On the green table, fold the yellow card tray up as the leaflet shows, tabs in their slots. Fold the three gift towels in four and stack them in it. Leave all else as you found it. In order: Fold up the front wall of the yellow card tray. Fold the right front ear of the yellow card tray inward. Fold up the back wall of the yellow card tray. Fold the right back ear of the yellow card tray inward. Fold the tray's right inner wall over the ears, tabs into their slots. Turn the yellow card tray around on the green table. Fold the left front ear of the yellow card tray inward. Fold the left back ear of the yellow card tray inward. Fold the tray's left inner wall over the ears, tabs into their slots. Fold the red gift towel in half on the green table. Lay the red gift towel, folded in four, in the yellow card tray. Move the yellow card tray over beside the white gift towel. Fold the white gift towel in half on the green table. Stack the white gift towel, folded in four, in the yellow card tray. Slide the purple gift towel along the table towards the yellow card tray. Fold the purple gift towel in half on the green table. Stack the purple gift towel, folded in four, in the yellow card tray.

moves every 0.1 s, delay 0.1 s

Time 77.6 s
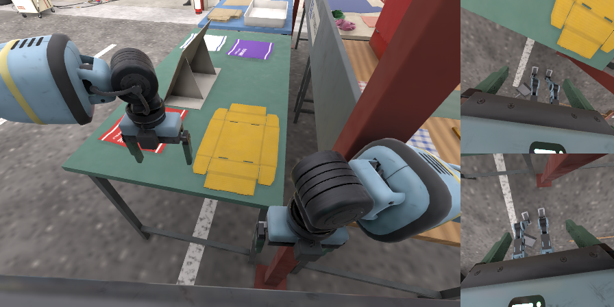C549 R528606280500600499600500496110e602568285 L459595327500600500600500495110e390532292

hold
B500502499
B499506495
B497511489
B496516484
B495521480
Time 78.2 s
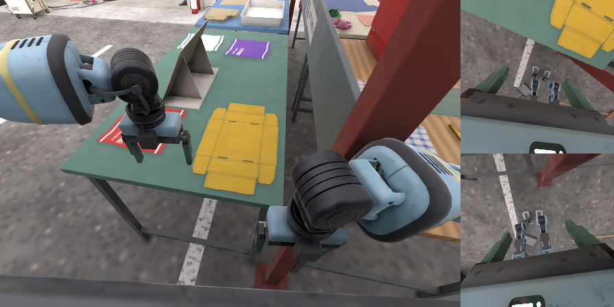C549 R527606280500600499600500496110e602568286 L459595327500600500600500495110e390532292

B494526476
B493530473
B493533470
B492534468
B492536467
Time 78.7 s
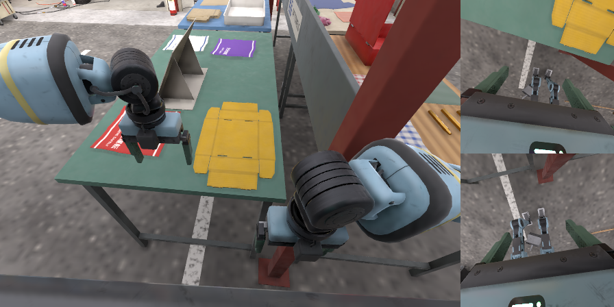C549 R528606280500600499600500496110e603569287 L459595327500600500600500495110e391532291

B492536467
B492535467
B493533468
B493532470
B494529473
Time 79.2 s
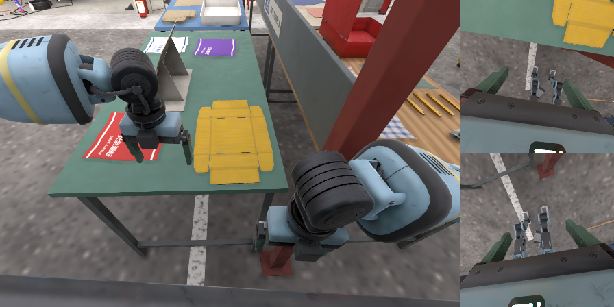C549 R528606280500600499600500496110e603569287 L459595327500600500600500495110e391532291

B494524477
B495520482
B496515486
B498510491
B499504496
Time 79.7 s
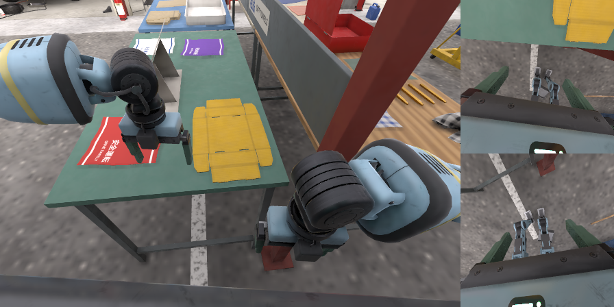C549 R528606280500600499600500495110e603569286 L459595327500600500600500495110e391532292

B500501499
B500502500
B500505499
B500508498
B499510498
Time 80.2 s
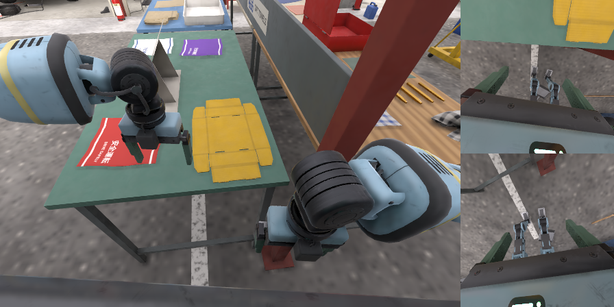C549 R527606280500600499600500496110e602568286 L459595327500600500600500495110e390532292

B499512498
B499514497
B499516497
B499517497
B499519496
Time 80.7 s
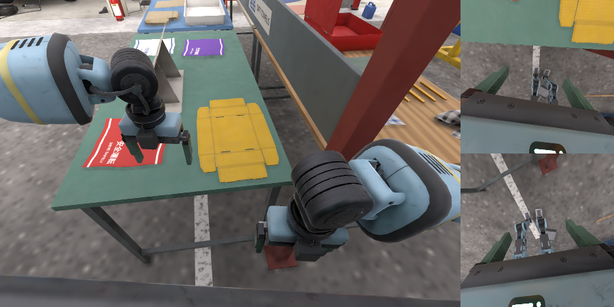C549 R528606280500600499600500496110e603568286 L459595327500600500600500495110e391532292

B499522496
B499524495
B499525495
B499527495
B499529495
